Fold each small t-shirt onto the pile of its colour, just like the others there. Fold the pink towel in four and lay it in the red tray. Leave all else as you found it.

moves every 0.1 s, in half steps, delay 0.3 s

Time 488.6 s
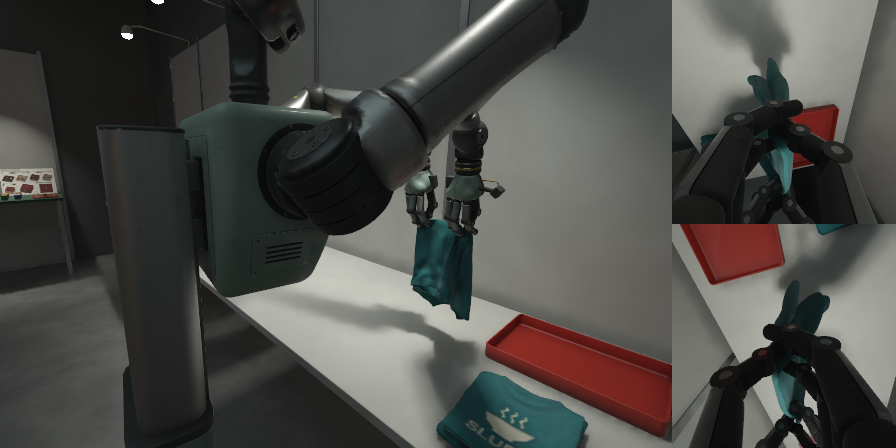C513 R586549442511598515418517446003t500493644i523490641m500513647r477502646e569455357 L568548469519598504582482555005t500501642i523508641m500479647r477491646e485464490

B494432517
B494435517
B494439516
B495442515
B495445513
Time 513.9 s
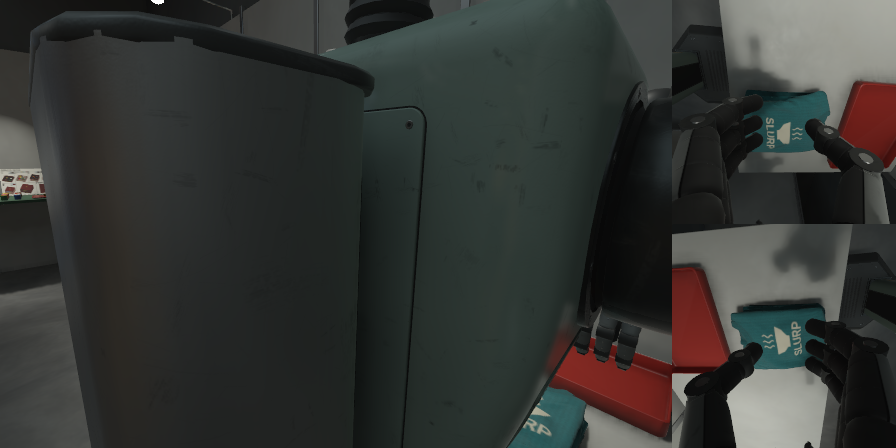C513 R597568360505600506427508432045t500468645i523530647m500530646r477530647e627471294 L555568406505600505573493568044t500532645i523470646m500470646r477470647e495461435

B512534508
B513537509
B515541510
B516544511
B517548512
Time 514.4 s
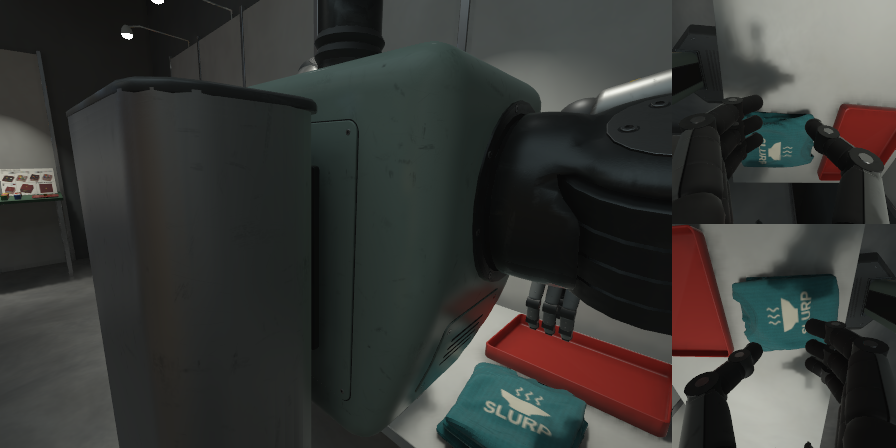C513 R589568378505600506429508430045t500468645i523530647m500530646r477530647e620471314 L546568423505600505571493570044t500532645i523470646m500470646r477470647e484461452

B518551512
B519554513
B520556514
B521559514
B521561514
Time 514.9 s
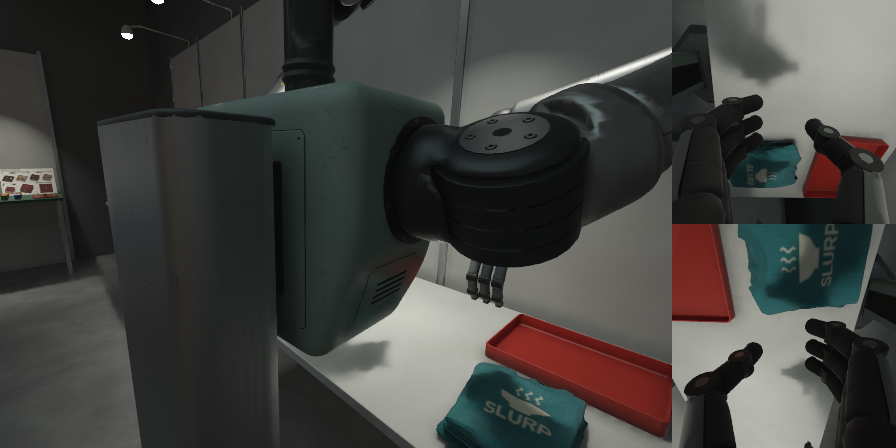C513 R575568408505600506432508427045t500468645i523530647m500530646r477530647e608471345 L529568451505600505568493573044t500532645i523470646m500470646r477470647e466461477

B522564515
B523565516
B524567516
B523568516
B524569517
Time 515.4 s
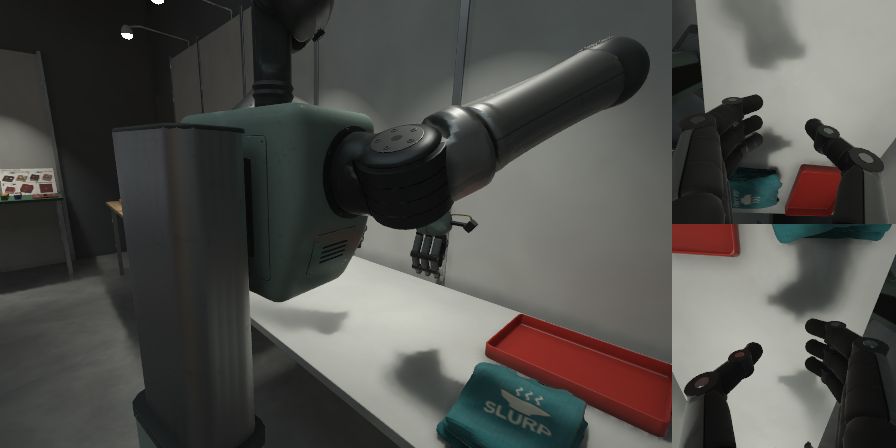C513 R552568449505600506437508423045t500468645i523530647m500530646r477530647e591471384 L504568489505600506563493577044t500532645i523470646m500470646r477470647e442461507

B524570517
B525571517
B525572517
B525571517
B525571518
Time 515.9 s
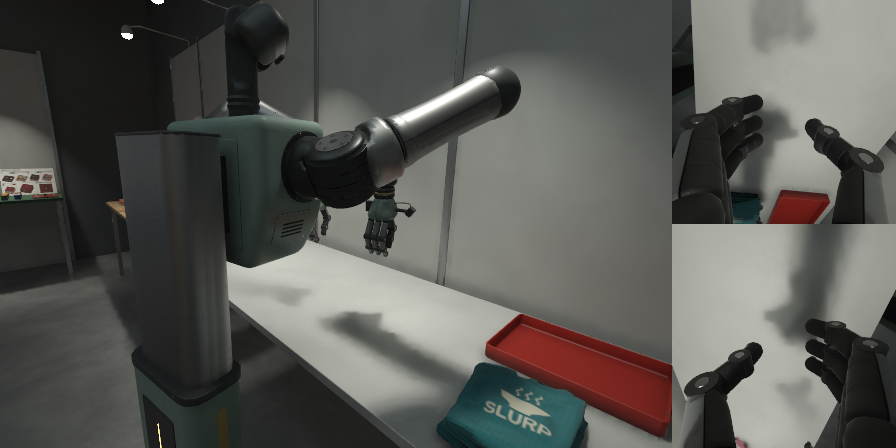C513 R529568485504600507441508419045t500468645i523530647m500530646r477530647e570471427 L479568522505600506559493581044t500532645i523470646m500470646r477470647e413461540

B525571517
B524570517
B524570517
B524569517
B524567516
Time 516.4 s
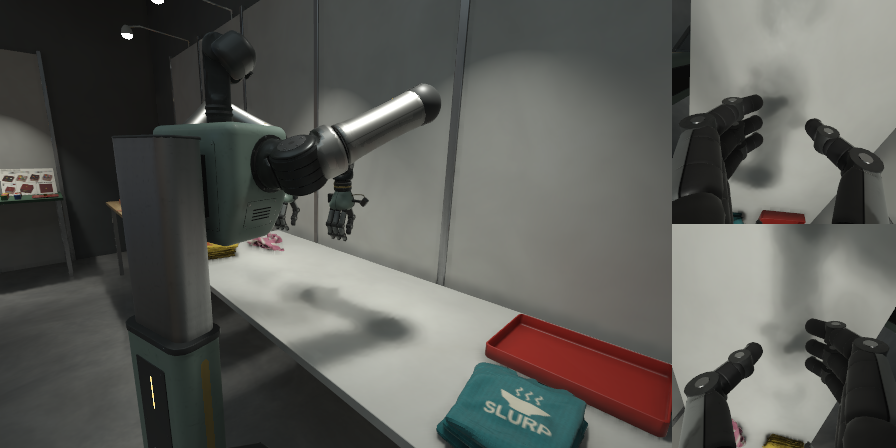C513 R500568524504600507447508416045t500468645i523530647m500530646r477530647e545471468 L448569558504600506553493584044t500532645i523470646m500470646r477470647e381461571

B523565515
B522563515
B521562515
B520559515
R500498496500500500500 B520557514
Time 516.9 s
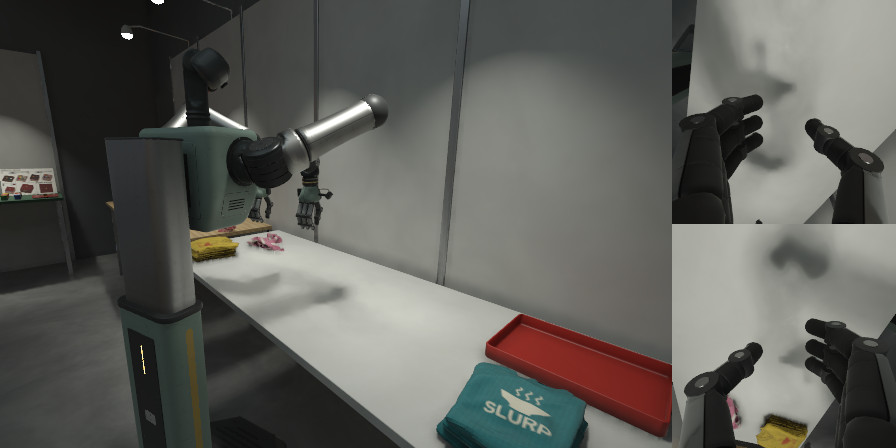C513 R471568559504600507452508413045t500468645i523530647m500530646r477530647e520471506 L417569590504600506548493587044t500532645i523470646m500470646r477470647e350461599

B519554513
B519552512
B518549512
B516545511
B515543510
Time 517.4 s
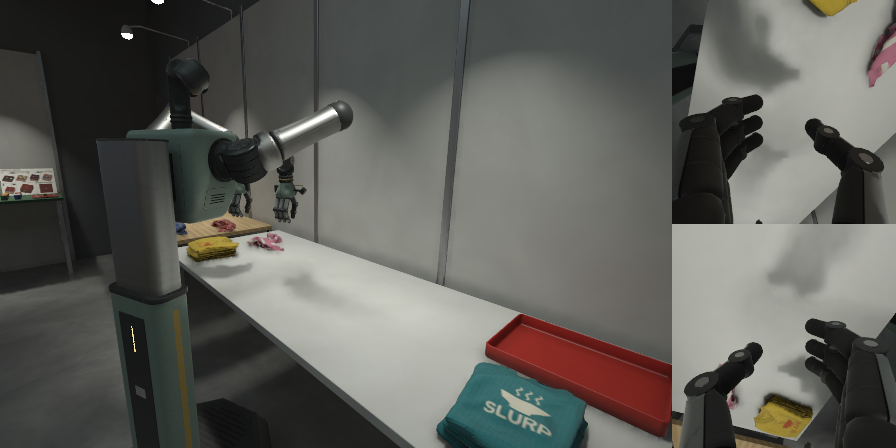C513 R443568589503600507457508410045t500468645i523530647m500530646r477530647e496471537 L387568617504600506543493590044t500532645i523470646m500470646r477470647e322461620

B514539509
B512535509
B511531508
L502498497 B510527506
B509523506
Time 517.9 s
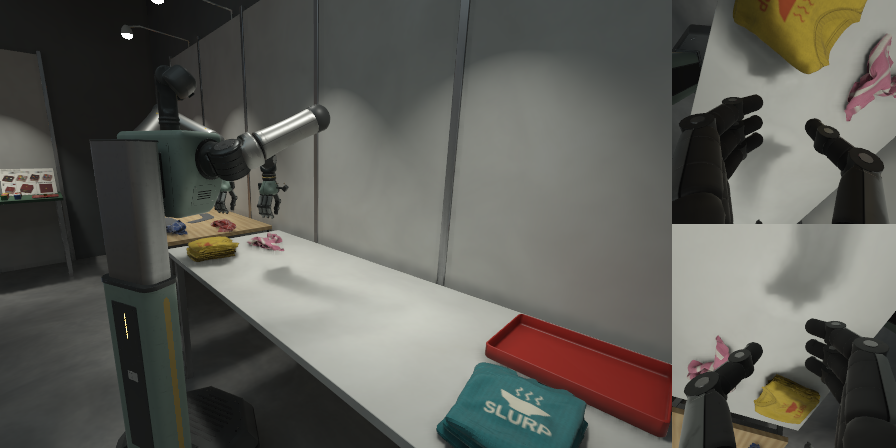C513 R425568607503600507460508409045t500468645i523530647m500530646r477530647e478471558 L368568632503600506540493591044t500532645i523470646m500470646r477470647e300461635

B507520505
B506516504
B504511502
B502507502
hold
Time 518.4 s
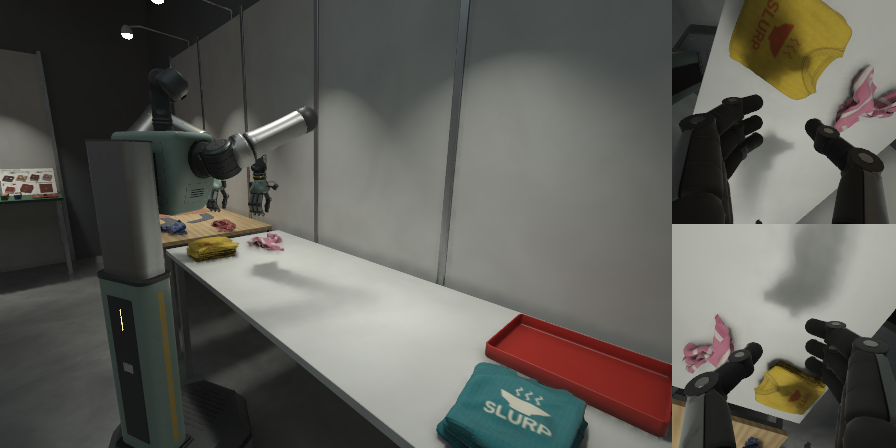C513 R414568617503600507462508408045t500468645i523530647m500530646r477530647e468471570 L356569641503600506538493592044t500532645i523470646m500470646r477470647e289461643

hold
hold
hold
hold
hold
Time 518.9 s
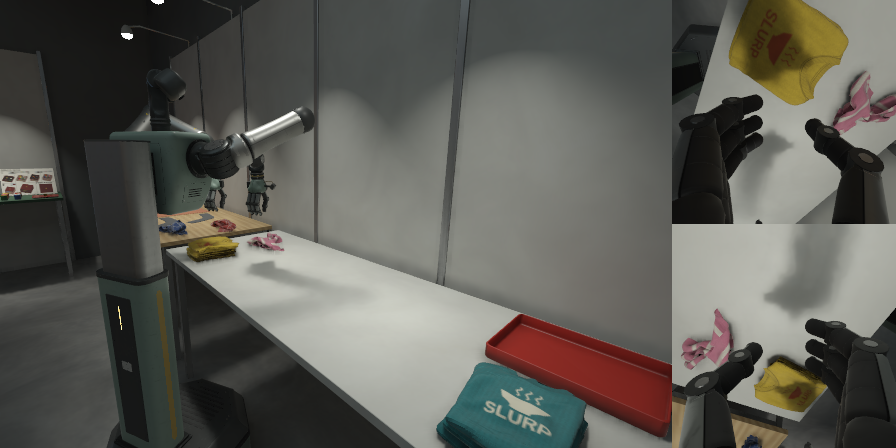C513 R413568618503600507462508408045t500468645i523530647m500530646r477530647e466471571 L355568642503600507538493592044t500532645i523470646m500470646r477470647e287461644

hold
hold
hold
R501504510t500503500i500497500m500497500r500497500 L505504510t500497500i500503500m500503500r500503500
R501512524500502500500t500505500i500495500m500495500r500495500 L510512525500502500500t500495500i500505500m500505500r500505500
R503520540501502498500t500505500i500495500 L517520541501502498500
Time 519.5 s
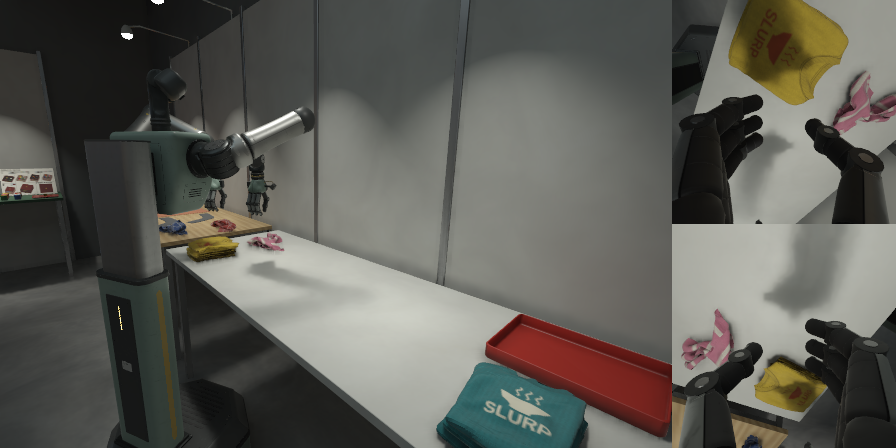C513 R413568618503600507462508408045t500468645i523530647m500530646r477530647e466471571 L355568642503600507538493592044t500532645i523470646m500470646r477470647e287461644

R504524550503504499500t500501500i500499500m500500501r500499500 L521524553503504499500t500499500i500500501m500500501r500501500
R504526554503504499500t500506499i500497500m500497500r500497500 L522528559503504499500t500494499i500503500m500503500r500503500
R504528554503504499500t500502500i500499500m500499500r500499500 L523528557503504499500t500499500i500501500m500501500r500501500
R504528554503502499500t500504499i500498500m500498499r500498500 L523526554504502498500t500497499i500503499m500502499r500502499e529520511
R504526554503504499500t500500501m500499500 L523526554504504498500t500492498i500505499m500505499r500504499e530520509
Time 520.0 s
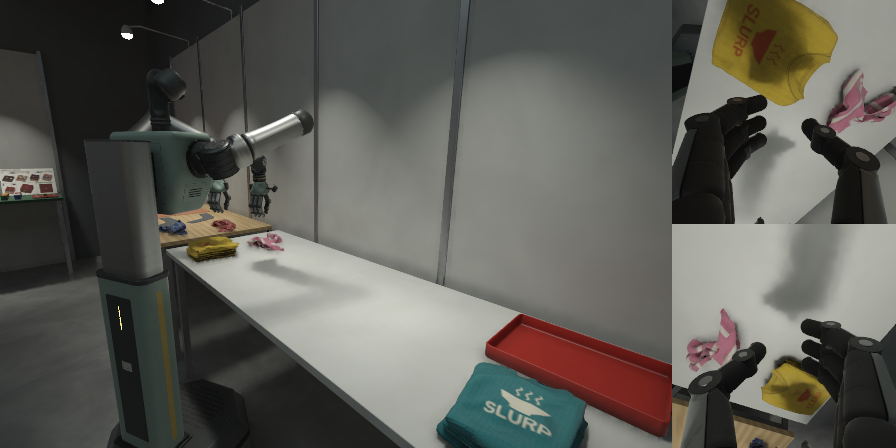C513 R414573628503600508460508409037t500472645i523526647m500527647r477526646e463475578 L359573653503600507540492591037t500528645i523474647m500473647r477474646e292466647

R505526553504504498500t500500501m500499500 L523524557t500500501i500501500m500501500r500500501e530524509
R505526553t500499500 L523526557503504499500t500502501r500499501e525538516
R504526554503502499500 L523526557504504498500e522546518
R504526554503504499500 L524528555e526542514
R505526553503504499500 L524526555503502499500i500499500
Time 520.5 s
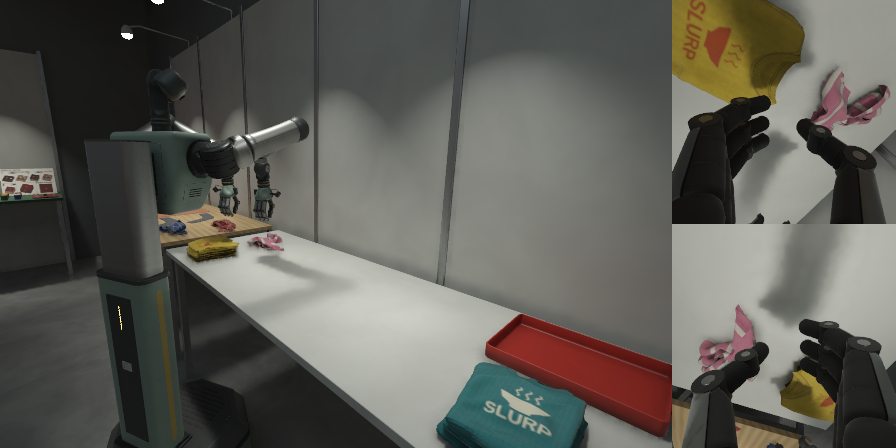C513 R416582645505599510457511410032t500474645i523524646m500524646r477524646e457481587 L366582670504599509543490590029t500524644i523477646m500477646r477477647e299473650

R505526553503504499500 L523524557504504498500
R505526553504504498500 L524526555504504498500e531546510
R505526553504504498500 L523526554e532548509
R503520544 L517522544503502499500e528536504
R501514529503502499500 L511514531
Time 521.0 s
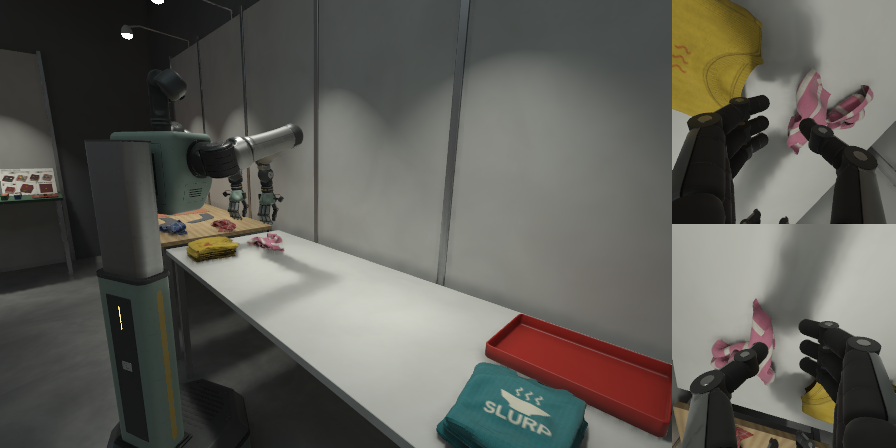C513 R417589659506599511455512412032t500474645i523524646m500524646r477524646e450487595 L372589685506599511546487588031t500525645i523476647m500476646r477476647e307483653

R500504512 L506504513501502498500
R500500500
hold
hold
hold
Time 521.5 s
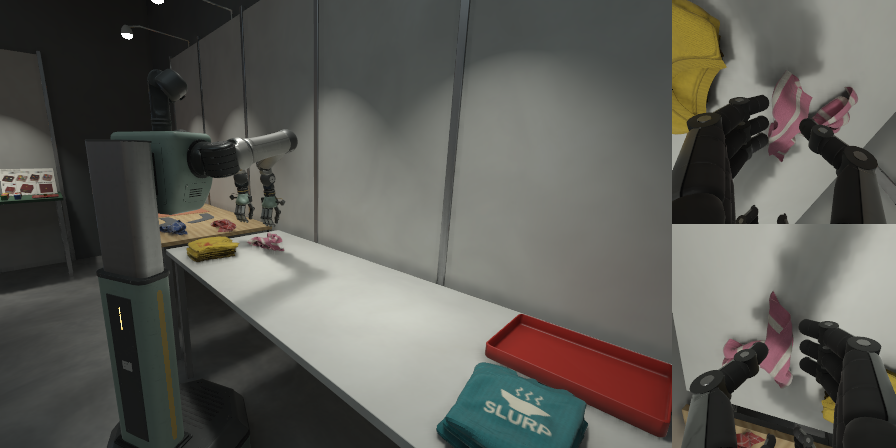C513 R418593668507599512453514413032t500474645i523524646m500524646r477524646e446490599 L376593694507599512547486587031t500525645i523476647m500476646r477476647e311488654

R498498499 L497500498 B500501499
R494498499500498500500 L492500495500498500500 B501502496
R487498499500496500500 L485498493500496500500 B503503493
R484498499500496500500 L480496494502496501500 B504504490
R483500501500494500500 L475498494502494501500 B504505487
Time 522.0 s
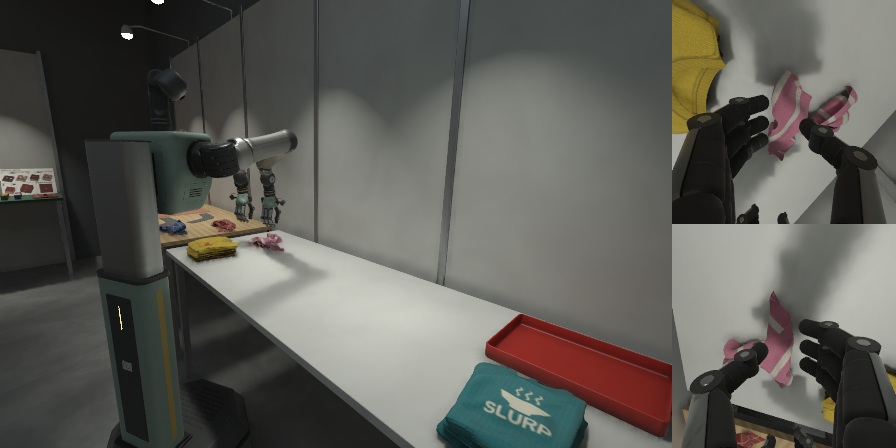C513 R418593668507599513453514413032t500474645i523524646m500524646r477524646e446490599 L376593694507599512547486587031t500525645i523476647m500476646r477476647e310488654

R478500501500494500500 L472500492500494500500 B505506485
R475498498500494500500 L470498488500494500500 B506508483
R474496500500492500500e482496510 L467498489500492500500 B506509481
R471498501500492500500e482496510 L464498489500490500500 B506509480
R468498501500490500500 L460498489500490500500 B507509479
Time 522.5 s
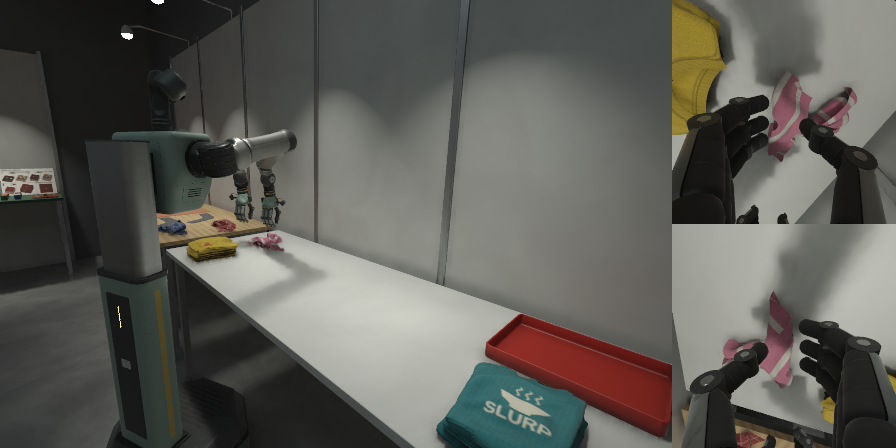C513 R417593668507599512453514413032t500474645i523524646m500524646r477524646e445490599 L376593694507599512547486587031t500525645i523476647m500476646r477476647e308487660

R468498501500490500500 L459498486500492500500 B508509478
R468498501500490500500 L461498487500492500500 B508510477
R468500501502490501500 L461498487500490500500 B508510477
R469498500502492501500 L461498487500490500500 B507510477
R469498500500492500500 L461498487500490500500 B507509478
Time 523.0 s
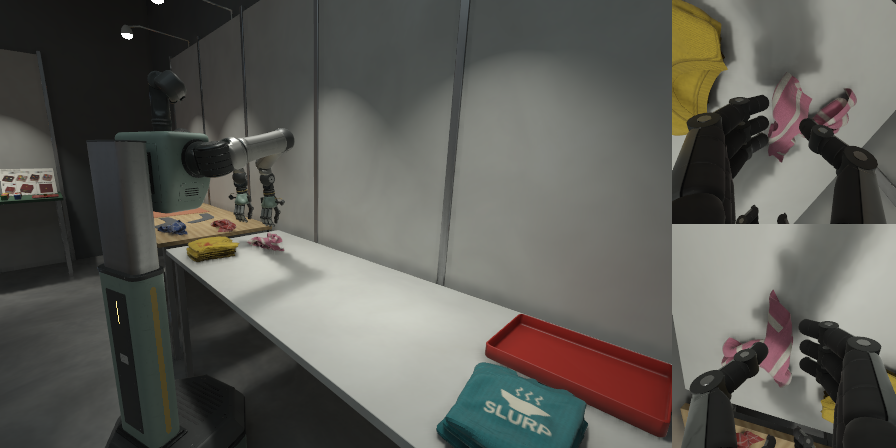C513 R417593668507599512454514412032t500474645i523524646m500524646r477524646e442489598 L375593694507599513547486587031t500525645i523476647m500476646r477476647e306486670

R472498499500492500500 L464498487499492502500 B507509479
R475498498500492500500 L467498489499492502500 B506508481
R477498500500492500500 L469498490500492500500 B506508482
R478498501500494500500 L473498490500494500500 B505507484
R482498498500494500500 L476498492500496500500 B505506487
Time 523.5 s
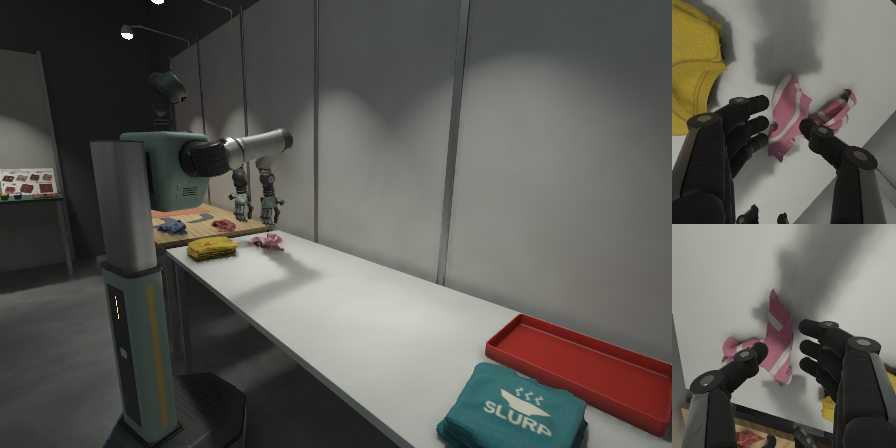C513 R417593668507599513454514413032t500474645i523524646m500524646r477524646e441489598 L375593694507599512546486588031t500525645i523476647m500476646r477476647e305486679

R485498498 L481498493500496500500 B504504489
R489498498500496500500 L486498492500496500500 B503503492
R495498497 L493498493 B501502494
hold
hold
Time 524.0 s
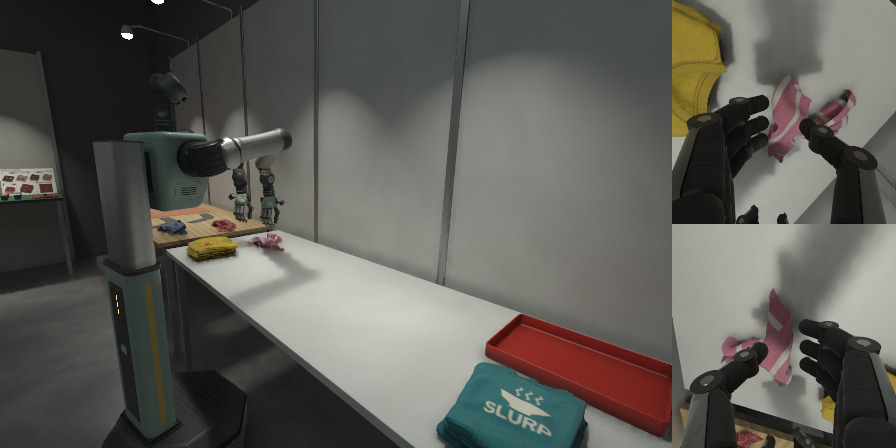C513 R417593669507599512454514412032t500474645i523524646m500524646r477524646e440489598 L374593695507599512546486588031t500525645i523476647m500476646r477476647e305486685

hold
hold
hold
R501500498500498500500t500502500i500498500m500498500r500498500 L503500499500506500500r500501500
R501502498500496500500t500503500 L504502500500514500500t500496500i500502500m500502500r500502500
